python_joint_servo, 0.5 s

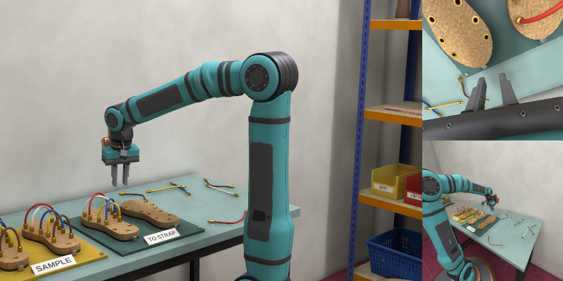R joints -15 -5 117 -6 59 29, 606 128 103, 18 -4 -98, 19 98 -1, 24. Camera -980 1003 627, 77 -61 -21, -62 -79 1
arm.servo_j([-0.267, -0.085, 2.036, -0.106, 1.024, 0.502])
arm.gripper.move(0.024)

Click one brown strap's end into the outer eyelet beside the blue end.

arm.servo_j([-0.068, -0.094, 2.121, 0.305, 0.601, -0.542])
